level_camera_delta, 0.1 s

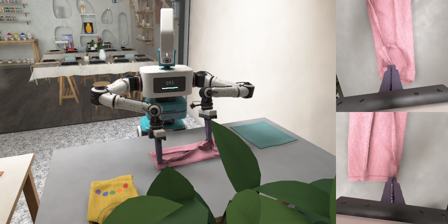R -40 656 942, 7 98 -21, 31 -22 -92, 3. L 235 618 1101, 9 96 -26, -32 28 91, 2. Base. Camera 1478, 0 38 92, 100 0 0

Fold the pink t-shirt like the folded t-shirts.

R499506504498500499502 L496515512498500500498 B500500500
